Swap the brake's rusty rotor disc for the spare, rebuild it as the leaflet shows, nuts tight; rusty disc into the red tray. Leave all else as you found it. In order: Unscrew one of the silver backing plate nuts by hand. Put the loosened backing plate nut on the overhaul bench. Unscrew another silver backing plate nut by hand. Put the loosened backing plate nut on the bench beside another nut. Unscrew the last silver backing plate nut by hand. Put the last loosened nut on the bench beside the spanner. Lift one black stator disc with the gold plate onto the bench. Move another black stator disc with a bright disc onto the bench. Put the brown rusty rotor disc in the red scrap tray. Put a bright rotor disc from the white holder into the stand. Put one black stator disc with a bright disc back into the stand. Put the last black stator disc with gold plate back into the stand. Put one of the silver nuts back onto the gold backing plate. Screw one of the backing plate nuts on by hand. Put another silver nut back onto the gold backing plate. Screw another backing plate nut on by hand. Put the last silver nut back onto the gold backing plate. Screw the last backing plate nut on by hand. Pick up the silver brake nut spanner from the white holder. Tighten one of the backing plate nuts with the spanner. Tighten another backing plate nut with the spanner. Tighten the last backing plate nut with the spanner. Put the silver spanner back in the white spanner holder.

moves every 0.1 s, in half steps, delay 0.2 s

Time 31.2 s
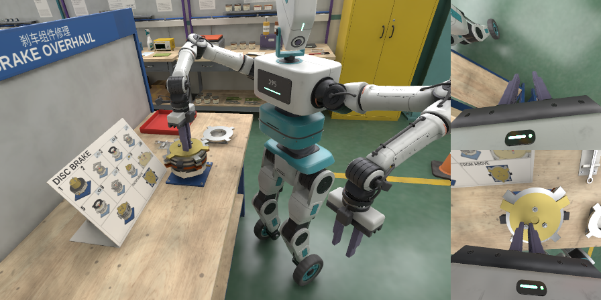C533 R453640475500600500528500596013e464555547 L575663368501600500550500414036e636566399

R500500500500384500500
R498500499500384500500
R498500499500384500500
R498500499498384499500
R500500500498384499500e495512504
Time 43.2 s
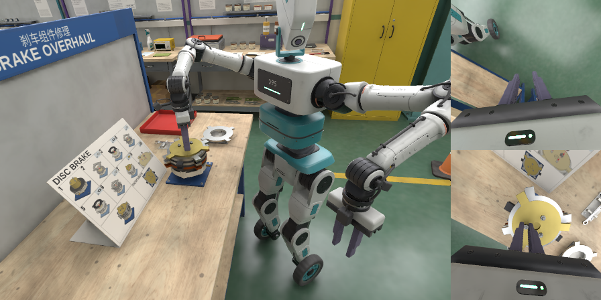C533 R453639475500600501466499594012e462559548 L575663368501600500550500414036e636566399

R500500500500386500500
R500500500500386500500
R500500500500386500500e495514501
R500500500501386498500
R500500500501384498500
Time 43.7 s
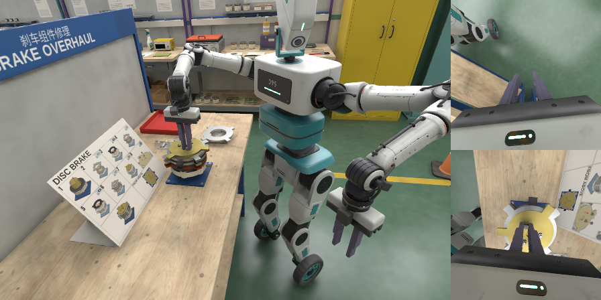C533 R453639475499600500401499515012e460564549 L575663368501600500550500414036e636566399

R500500500500384500500
R500500500500386500500e498506503
R500500500500386500500
R498500499500386500500
R498500499500386500500
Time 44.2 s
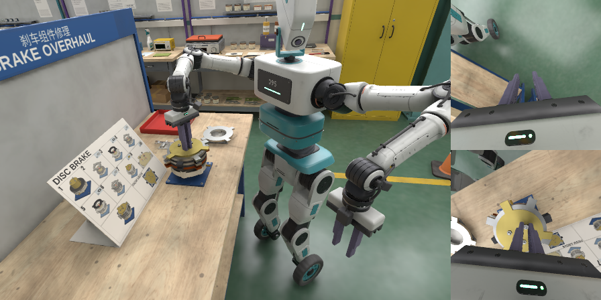C533 R453639475500600500440500420013e459567550 L575663368501600500550499414036e636566399

R498500499500386500500
R500500500500392500500
R500500500500432500500
R500500500500476500500
hold
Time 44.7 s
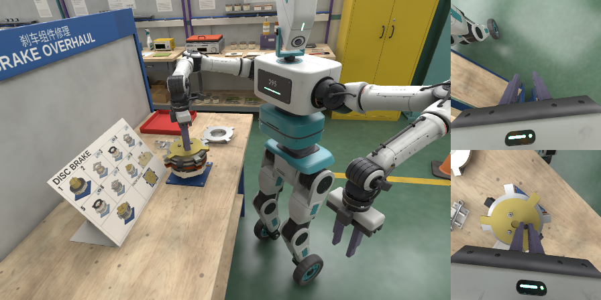C533 R453639475500600500540500408012e458571550 L575663368501600500550500414036e636566399

hold
R501486503500504500500
R502472508500510500500
R508474530500528500500e500478528
R515488555500550500500e497480554
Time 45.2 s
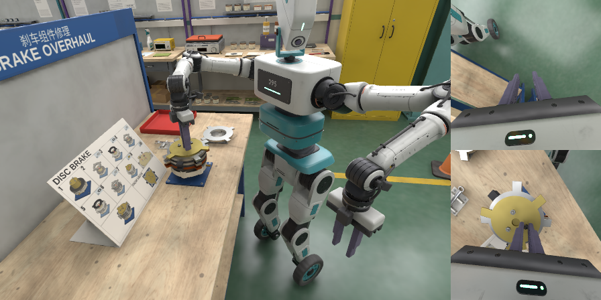C533 R453638475500600500549500413012e458571551 L575663368501600500550500414036e636566399

R521498584500574500500e496486579
R526500603501594498500e500488599
R529500617501610498500e508490613
R533502623501616498500e517496618
R532514620501618498500e525506616
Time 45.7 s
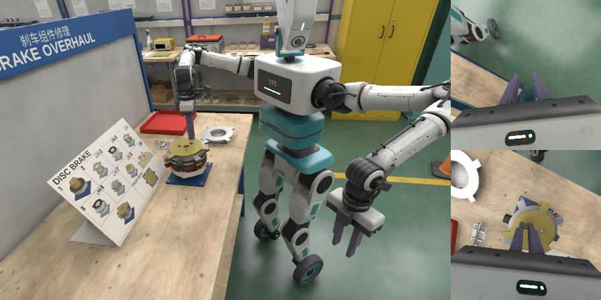C533 R458635492499600499496499400012e458566568 L575663368501600500550500414036e636566399

R528532607501618498500e528516604
R519568578501608498500e519530571
R511602548501598498500e507538536
R506620522501584498500
R503622506500570500500
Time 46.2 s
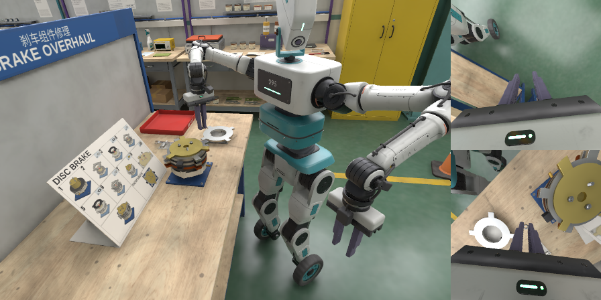C533 R466645522499600500407499464012e464571597 L575662368501600500550500414036e636566399

R502606501500554500500
R500584500499540502500
R498556499499524502500
R500534500
R500514500
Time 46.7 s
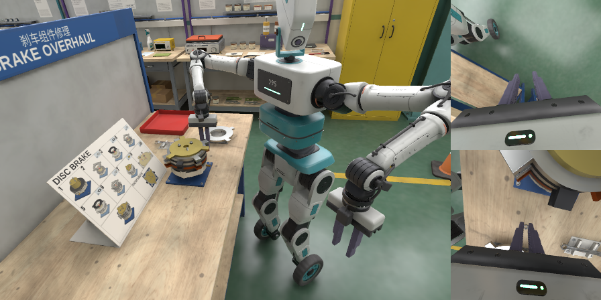C533 R467672524500600501401500514012e462581594 L575663368501600500550499414036e636566399

hold
hold
R500500500
R500500500500500500512
hold
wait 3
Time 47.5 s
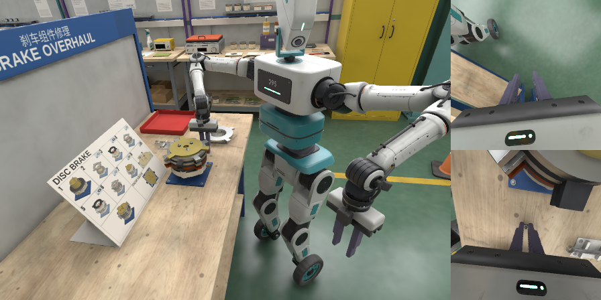C533 R467676524500600500402500518012e461583594 L575663368501600500550499414036e636566399

hold
R500498500500502500500
R500486500500514500500e501488498
R500468500500528500500
R501442498500550500500
R500420500500570500500
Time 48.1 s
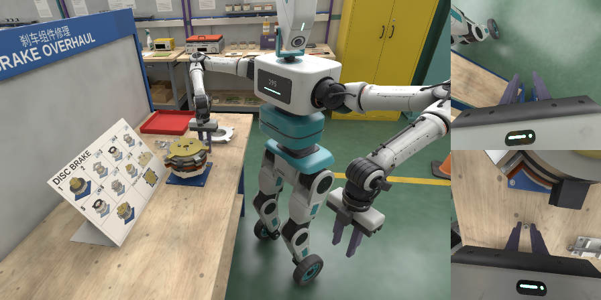C533 R467675524500600500403500523025e461582594 L575663368501600500550499414036e636566399

R500398500500590500500
R499384497500604500500e513454510
R494386490500610500500e510448499
R486400476501614498500e504448481
R473428452501614498500
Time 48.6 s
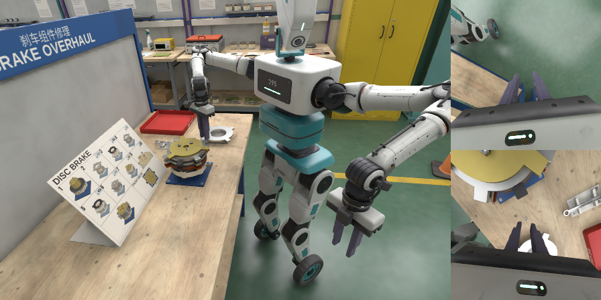C533 R467652524499600500441500580025e464573598 L575663368501600500550499414036e636566399

R460454426501614498500
R449480405500610500500
R440498396500604500500e483476393
R440506396500598500500
R444508401499592502500
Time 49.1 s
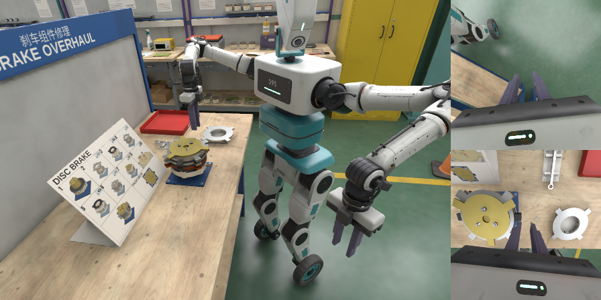C533 R458634508500600500541500591025e462562583 L575663368501600500550499414036e636566399

R456512421499574502500
R467516441499554502500
R480524467499530502500
R491528488499512502476
R497520498
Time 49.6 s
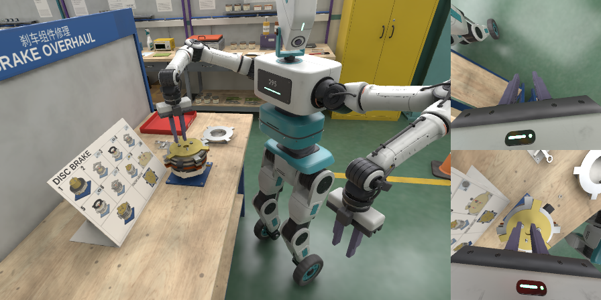C533 R445637485501600501592499538025e460561558 L575663368501600500550499414036e636566399

hold
hold
R499498502
hold
hold
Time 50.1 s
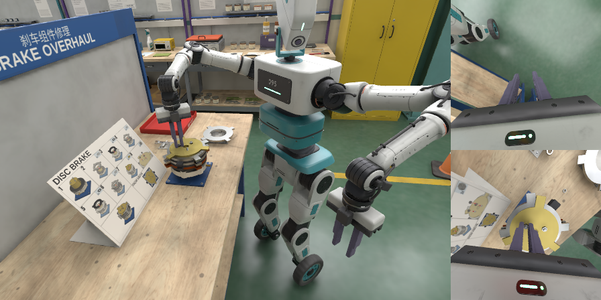C533 R444641483500600500594500533013e460563556 L575663368501600500550500414036e636566399

hold
R499498502500450500500
R499498502500400500500
R499498502500382500500
R499498502500382500500e497508501
R497498501499380502500
R497498501499380502500
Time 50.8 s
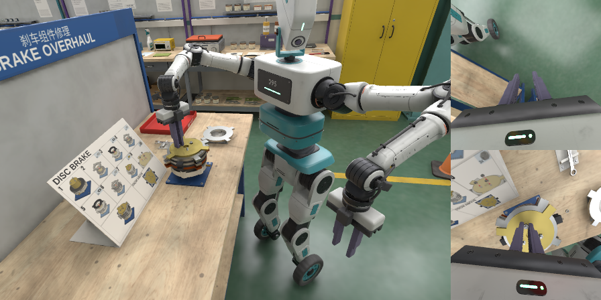C533 R444641483501600500551499586012e459566557 L575663368501600500550500414036e636566399

R497498501500380500500
R498498499500380500500
R498498499499380502500
R498498499497380501500
R498498499498380499500e499504502
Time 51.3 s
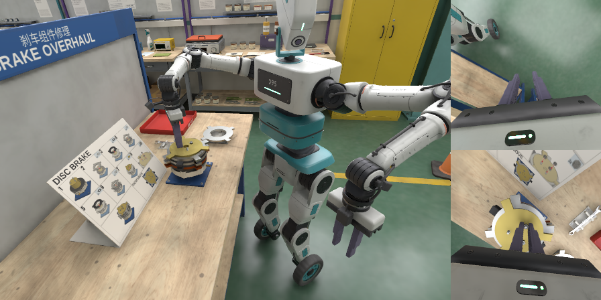C533 R444641484500600501454499589013e458569557 L575663368501600500550500414036e636566399

R498498499500380500500
R499498497500380500500
R499498497500380500500
R499498497498380499500
R499498497498380499500
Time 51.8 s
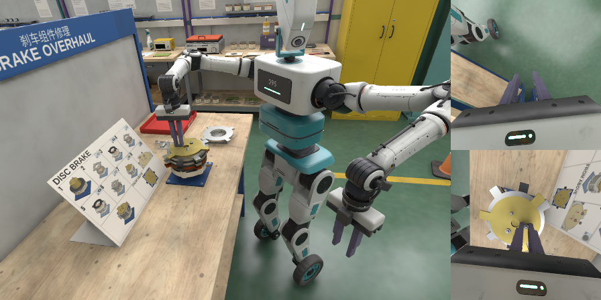C533 R444640484500600501400500497013e457571557 L575663368501600500550500414036e636566399

R501498498498380499500
R501498498500380500500e500502500
R501498498500380500500
R501498498500380500500
R501498498498380499500
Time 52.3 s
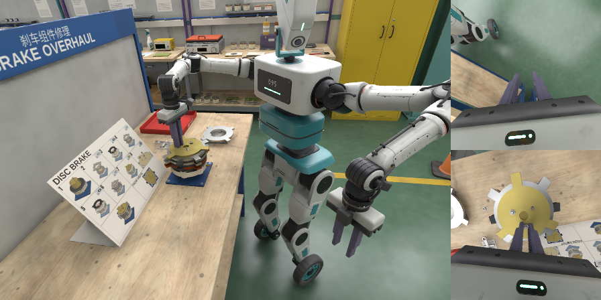C533 R443640484500600500460500408013e457574558 L575663368501600500550499414036e636566399

R503498499498380499500
R502498501500380500500
R502498501500388500510e500500500
R502498501500430500508
hold
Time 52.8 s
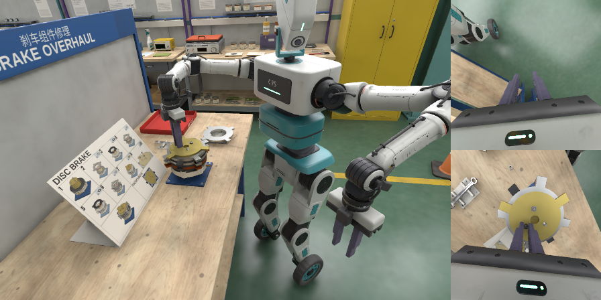C533 R443640483500600500573500431013e456576558 L575663368501600500550499414036e636566399

hold
R502498501500500500500
R500500500
R498502499500508500500
R500502500500548500500
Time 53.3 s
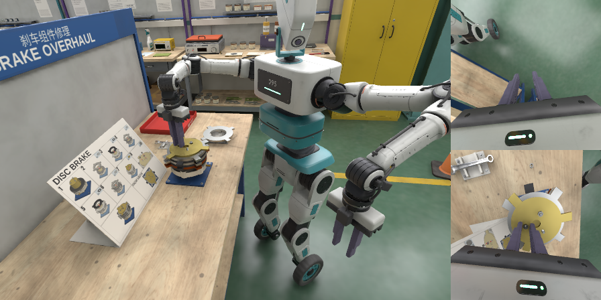C533 R444640484500600500585500448021e456576558 L575663368501600500550499414036e636566399

R500500500500592500500
R500500500500612500500
R500500500500616500500
R500500500501616498500e503486499
R500500500501616498500
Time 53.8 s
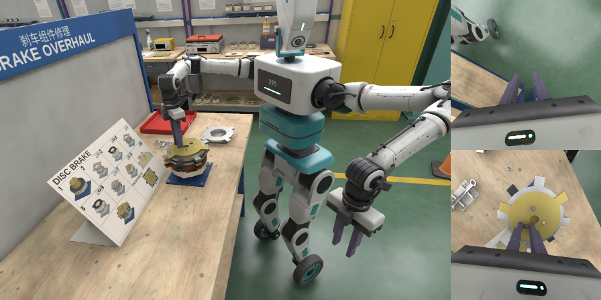C533 R444640483500600499544499410021e456576558 L575663368501600500550500414036e636566399

R500498500500616500500
R500500500500618500500
R500500500500618500500
R500500500500616500500
R500500500500616500500
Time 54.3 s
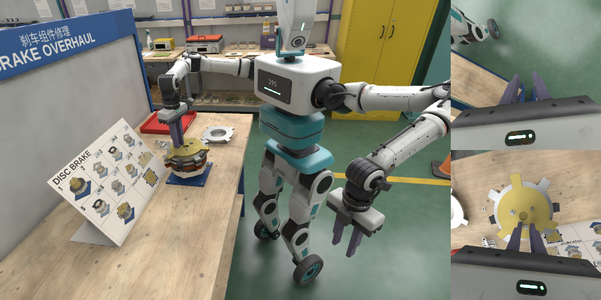C533 R444640484500600500440500420021e457573558 L575663368501600500550500414036e636566399

R500500500500616500500e503486499
R500500500500616500500
R500500500500616500500
R500500500500616500500
R500500500500616500500
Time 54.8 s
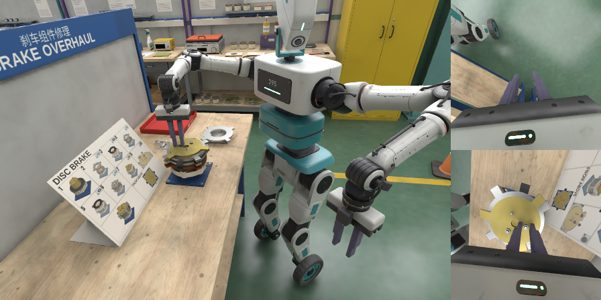C533 R444640483500600500401500516021e457570557 L575663368501600500550499414036e636566399

R500500500500616500500
R500500500500616500500e505480499
R500500500502616501500
R500498500502616501500
R500500500500618500500
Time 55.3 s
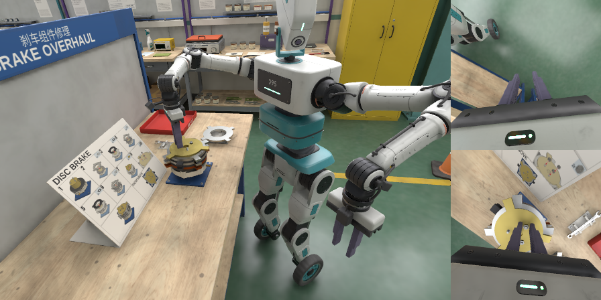C533 R443640484500600500479500598021e458566557 L575663368501600500550500414036e636566399

R500500500500618500500
R500500500500616500500
R500500500500608500480
R500500500500568500500
R500500500500524500500
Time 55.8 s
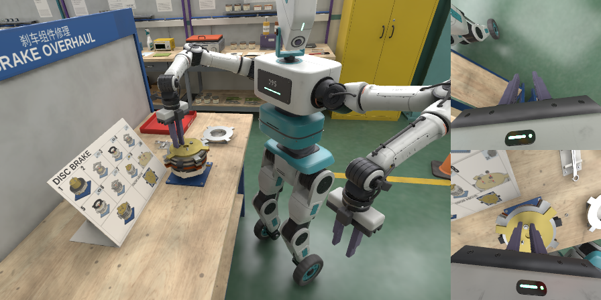C533 R444640483500600500577500564021e459564556 L575663368501600500550500414036e636566399

hold
hold
hold
R500500500500492500500
R500500500500452500500
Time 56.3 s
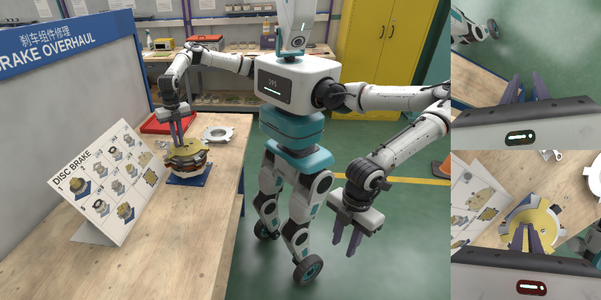C533 R444640484500600500588500548013e459563556 L575663368501600500550499414036e636566399

R500500500500408500500
R500500500500388500500
R500500500500384500500e497508501
R500500500500384500500
R500500500500384500500
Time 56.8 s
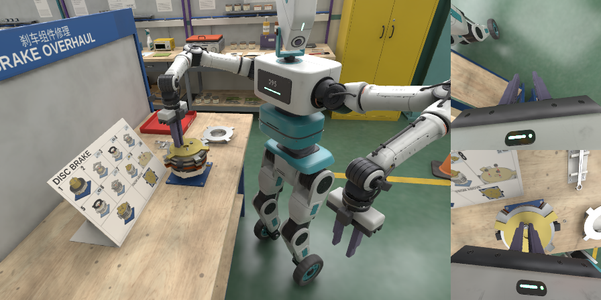C533 R444640484500600500528500596012e459566557 L575663368501600500550499414036e636566399

R498500499500384500500
R498500499500384500500
R498500499500384500500
R498500499498384499500
R498500499498382499500e498508503
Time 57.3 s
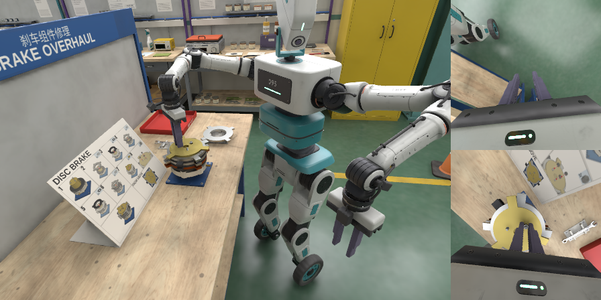C533 R444640484500600501428499570012e458570557 L575663368501600500550499414036e636566399

R498500499500382500500
R498500499500384500500
R500500500500384500500
R500500500500384500500
R501500498500384500500e499504502
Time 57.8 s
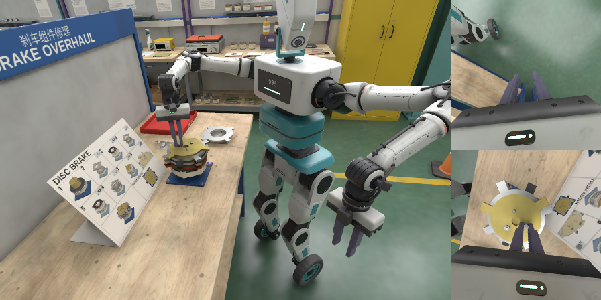C533 R444640484500600500402500478013e457572557 L575663368501600500550500414036e636566399

R501500498498384499500
R501500498498384499500
R500500500500384500500
R500500500500384500500
R500500500500384500500
